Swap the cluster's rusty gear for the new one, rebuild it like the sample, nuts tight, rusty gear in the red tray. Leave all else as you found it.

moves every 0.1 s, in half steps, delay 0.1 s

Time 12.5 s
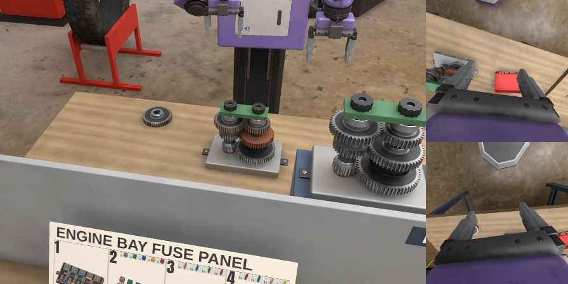C542 R506667571500600500599500490094e435617616 L578657513500600500599500490094e602601594

hold
B504500499
B514500497
B528500495
B541500492
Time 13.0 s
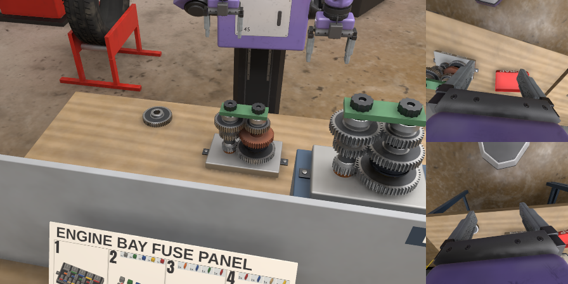C542 R505667569500600499599500489094e434617614 L577657511500600499599500489094e602601591

B551500490
B557499488
B561499488
B561499489
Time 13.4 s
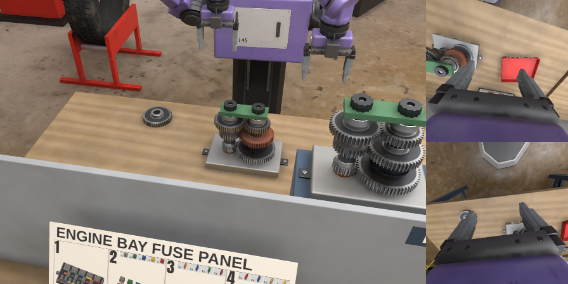C542 R500667547500600500599500486094e431617596 L569657486500600500599500486094e598601569

B557500490
B550500491
B540500492
B528500493
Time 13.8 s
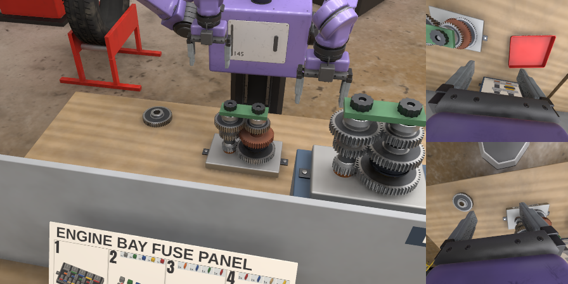C542 R493668522501600501599500483094e425617572 L561658460500600500599500483094e591601539

B514500497
hold
hold
hold
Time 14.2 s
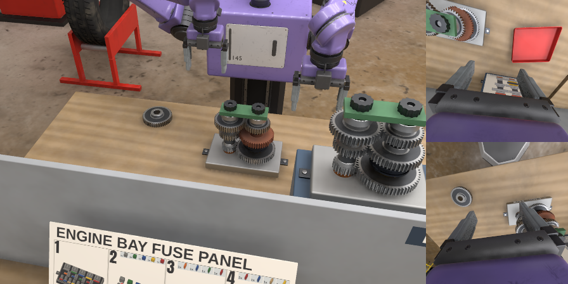C542 R492667520501600500598499482094e425617569 L559657457500600500598500482094e590601535

hold
hold
hold
hold
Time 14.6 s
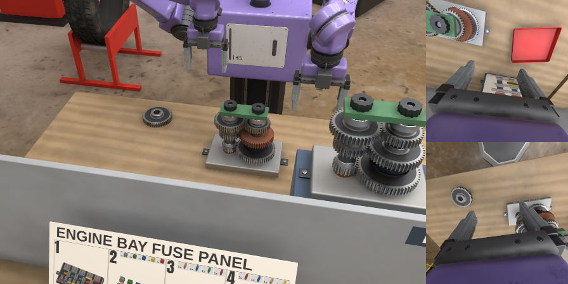C542 R492667520501600500598500483094e425617569 L560657457500600500598500482094e590601535

hold
hold
hold
L500502502502504500500
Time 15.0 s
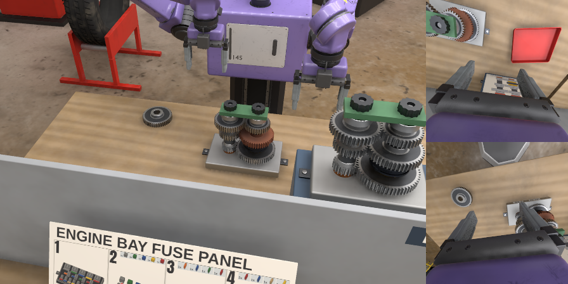C542 R492667520501600500598500483094e425617569 L560657457500600500598500482094e590601535

L503510512506514501500
L508520523513534501500e533504490
L511534538519560504500e557508482
L517540553524586506500e581516476
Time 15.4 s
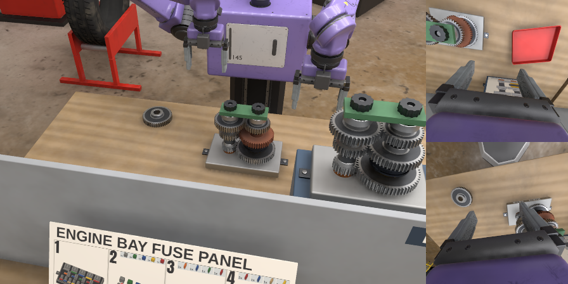C542 R492667520501600500598499483094e425617569 L560659459500600504596501472094e592602535

L520540565526610512500e601524474
L526530572523630517500e615534474
L530518571515644521500e626546476
L538504563506650523500e629556481
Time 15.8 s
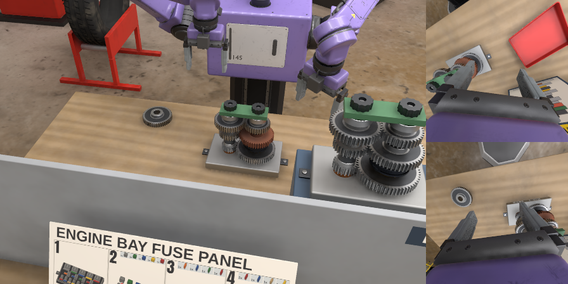C542 R492667520501600500598499483094e425617569 L563665469500599517562513423094e606605531

L545490551495648524500e627564490
L550480537486640520500e618568496
L553474524479626517500e606568503
L550472512476606512500e590562507
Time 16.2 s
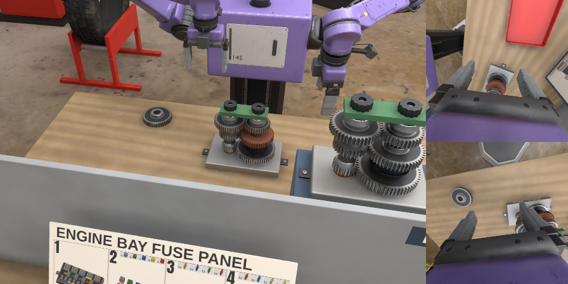C542 R493667520501600500598499483094e425617569 L570664477501599514485514402094e627614529

L543474506477580508500e570552510
L533480502483556504500
L519488502488532503500
hold
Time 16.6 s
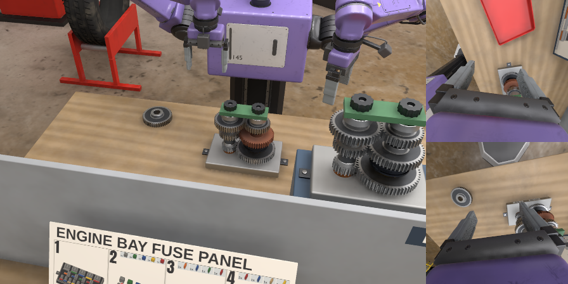C542 R493667520501600500598499483094e425617569 L577660479500600501444501417094e639623530

hold
hold
hold
R508496482500514500478
R519494458500532500500
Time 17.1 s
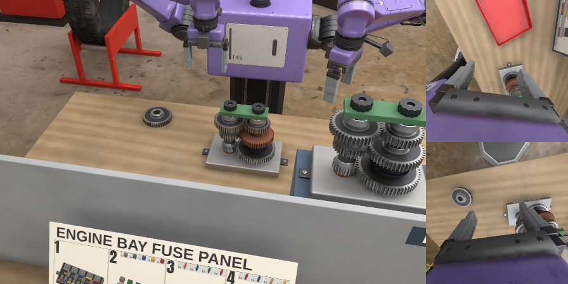C542 R492667520501600500598499483094e425617569 L578660479500600500440500420094e641624531

R531490431500554500500
R541488408500570500500e575462453
R548484392498582500500e592462445
R550484385498588500500e601466443
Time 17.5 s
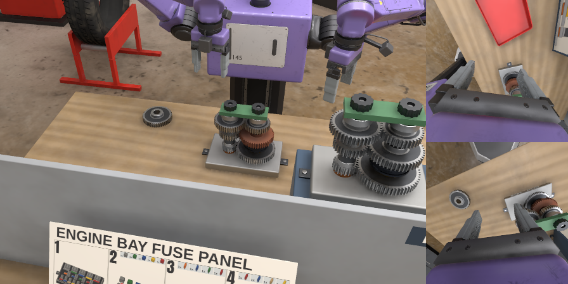C542 R497666509500600501589500455072e436611562 L578660479500600500440500420094e641624531

R550484385498588500500e606472444
R548486392498582500500e603482448
R540488410498568499500
R529490433496550499500
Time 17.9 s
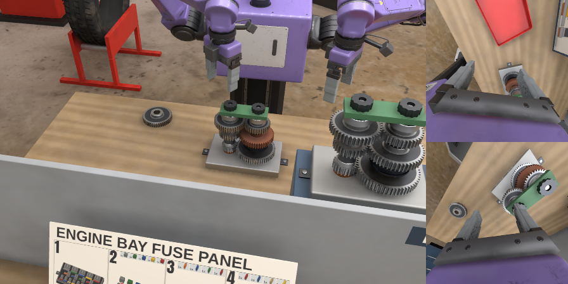C542 R504664493500600501563501422072e449607555 L578660479500600500440500420094e641624531

R517492461496530499500 L500498500
R508496482
R502498493
R501500498500502500500
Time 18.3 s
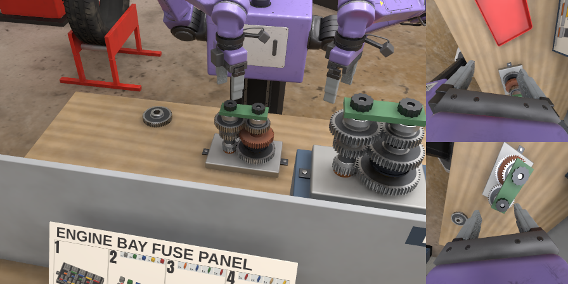C542 R508662485500600500544500410072e457607552 L578660479500600500440500420094e641624531

R500500498
hold
hold
R502514491500500500480
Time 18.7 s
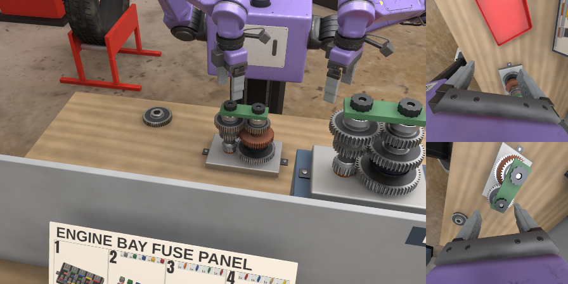C542 R508662484500600500544500410072e457607551 L578660478500600500440500420094e641624531

R504530483
R505548480
R504556485e497516478
R502552493
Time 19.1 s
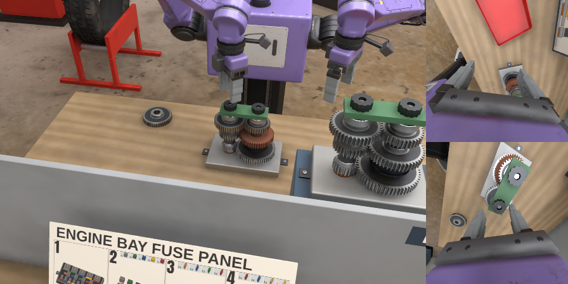C542 R509666482500600500544500410052e458608549 L578660479500600500440500420094e641624531

R501540498
hold
R500510500
hold
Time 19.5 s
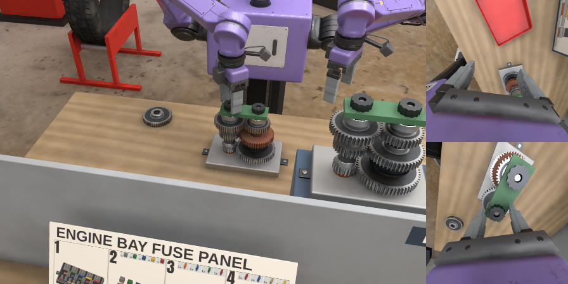C542 R509673482500600500544500410052e458610547 L578660479500600500440500420094e641624531

R500502500500500500460
R500500500500500500460
R500500500500500500464
hold
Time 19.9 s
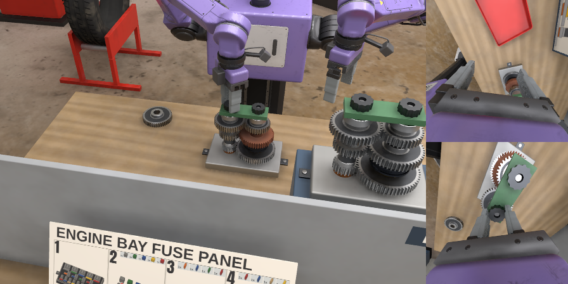C542 R509674482500600501544500410035e457610547 L578660479500600500440500420094e641624531

hold
hold
R500500500500454500500
R502500500500408500500e468530479
R502500500500370500500
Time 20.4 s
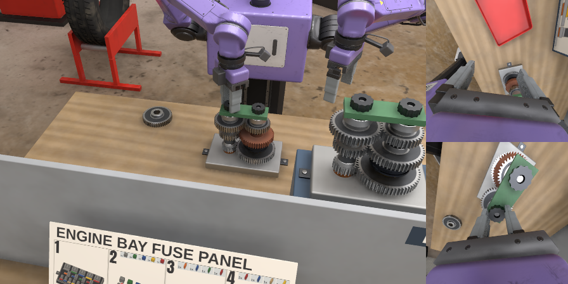C542 R509674482500600500553500415035e457610547 L578660479500600500440500420094e641624531

R502500500500354500500e457550465
R502500500500350500500
R502500500500350500500e465556465
R504500499502350500500
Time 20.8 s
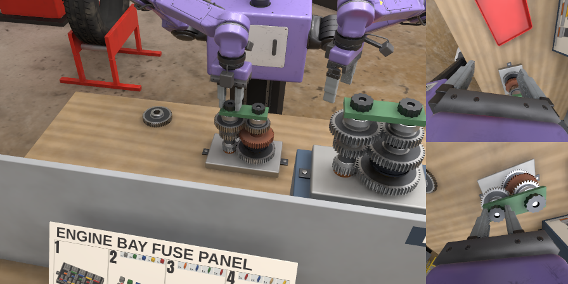C542 R509674482500600500597500477035e451617542 L578660479500600500440500420094e641624531

R504500499502350500500e473558465
R504500499502348500500
R504500499500348500500e480560468
R504500501500348500500
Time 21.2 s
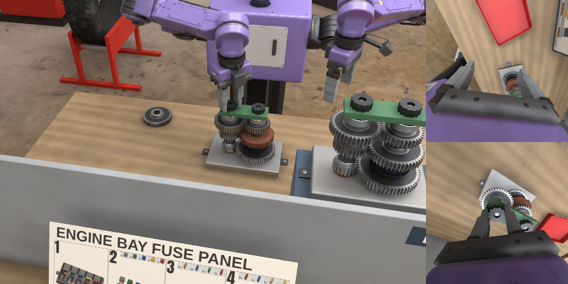C542 R508674482500600500583500556035e446625537 L578660479500600500440500420094e641624531

R506500501500350500500e489562470
R506500501500350500500
R506500501502350500500e495564470
R506500501502348500500
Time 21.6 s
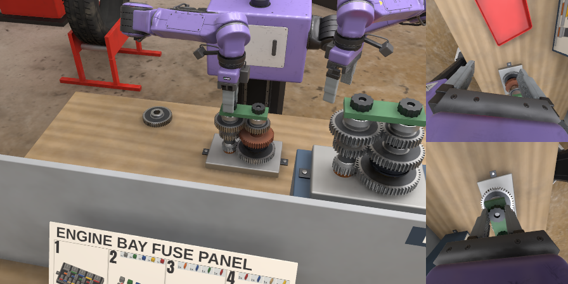C542 R508673481500600500504500600035e444637531 L577660478500600500440500420094e641624531

R506500501502348500500e504564472
R507500502501348498500
R507500502501348498500e504548483
R507500502502350500500e505530488
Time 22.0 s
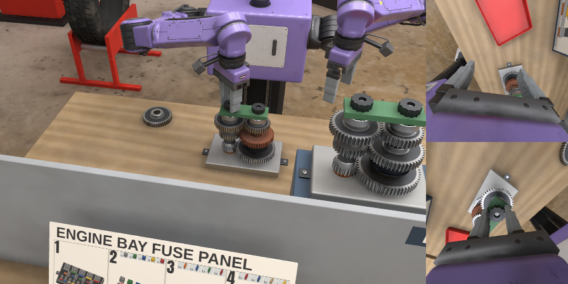C542 R508673481500600500437500577035e444644528 L578660478500600500440500420094e641624531

R507500502500350500500e503514495
R507500502500348500500e503504497
R507500502502348500500e503506497
R507500502502348500500e503504497
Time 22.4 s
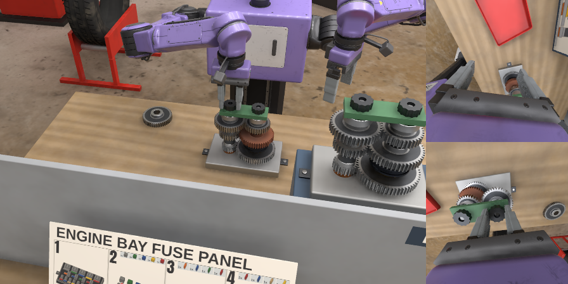C542 R508673481500600500400500506035e445647527 L578660479500600500440500420094e641624531

R507500502502348500500e503504497
R507500502500348500500e502498500
R505500503500356500510e500498500
R505500503500394500500
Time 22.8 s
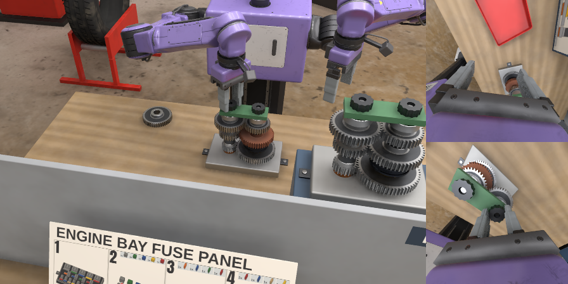C542 R508673481500600500429500430037e445648527 L578660479500600500440500420094e641624531

hold
R500500500
R500500500500500500500
R500500500500544500500
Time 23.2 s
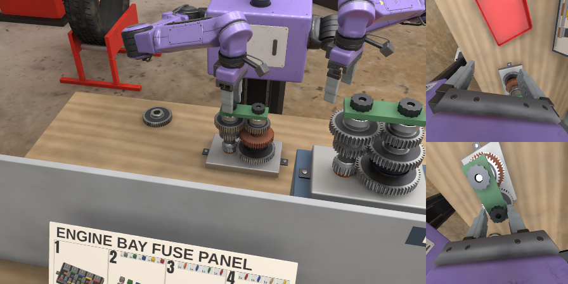C542 R509673482501600500458500409045e445648527 L578660479500600500440500420094e641624531

R500500500500588500500
R500500500500624500500
R498500500500640500500e497442523
R498498499500646500500
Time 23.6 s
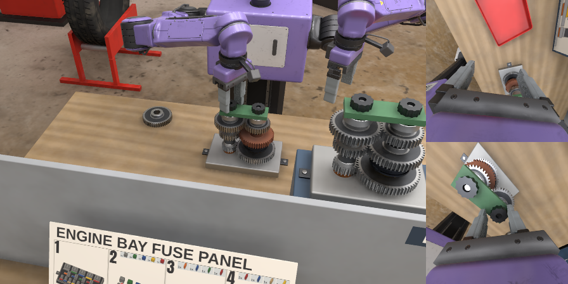C542 R509674482500600500421500438045e444643528 L578660479500600500440500420094e641624531

R498498499500648498500
R498498499498648499500e505444528
R498500500498648500500
R498500500500648500500e512448526
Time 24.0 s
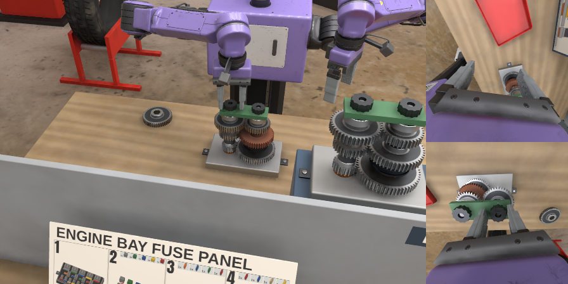C542 R509673482500600500401500515045e444633533 L578660479500600500440500420094e641624531

R500500500500648500500
R500498500500648498500
R500498498500648500500e522446532
R498498500500648500500
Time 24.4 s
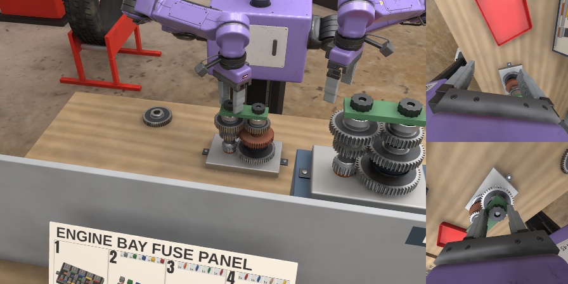C542 R509674482500600500444500583045e447625537 L578660478500600500440500420094e641624531

R498498499500648500500e528452530
R498498499498648500500
R498500499498646500500
R498500500500646500500e541454533
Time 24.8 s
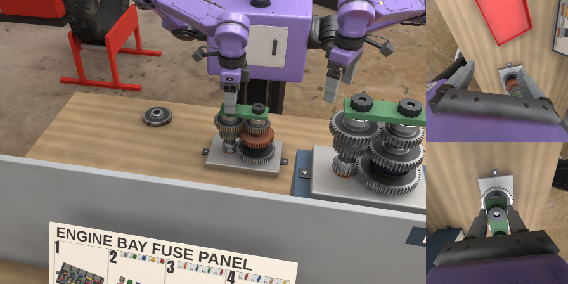C542 R509673481500600500522500597045e451616542 L578660479500600500440500420094e641624531

R498498500500648500500
R500498500500648498500
R500498498498648500500e552462535
R498498500498648500500
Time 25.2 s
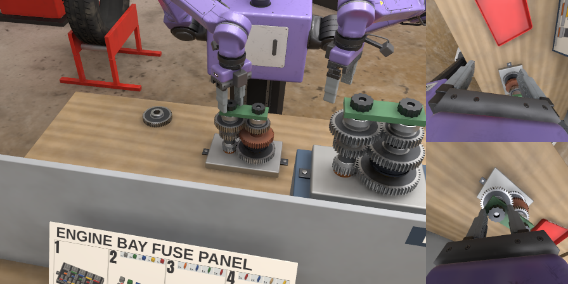C542 R509674482500600500586499550045e459609548 L578660479500600500440500420094e641624531

R498498500500648500500
R498498500500648498500
R500498498500648498500e563478530
R498498499498648500500
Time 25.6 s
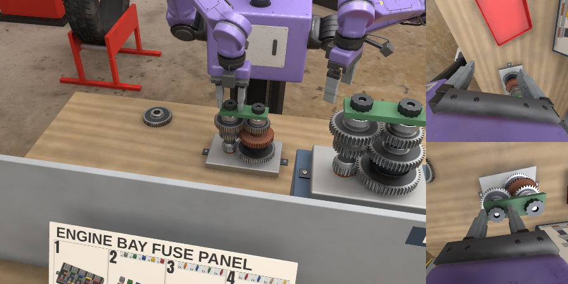C542 R509673482500600500596500471045e468603553 L578660479500600500440500420094e641624530

R500498498498640500500
R498498500498602500500
hold
R500500500
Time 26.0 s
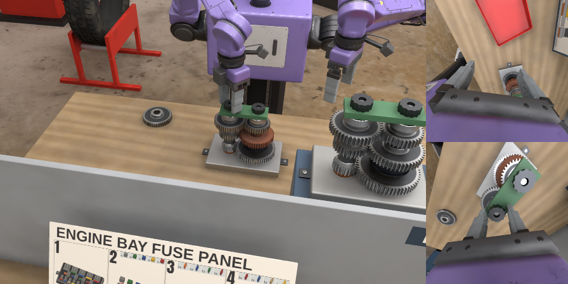C542 R509673482500600500554500416045e478601558 L578660479500600500440500420094e641624531

R498500500500508500460
R500500500500502500460
R500500500500500500490
R500500500500500500490
R500500500500500500490
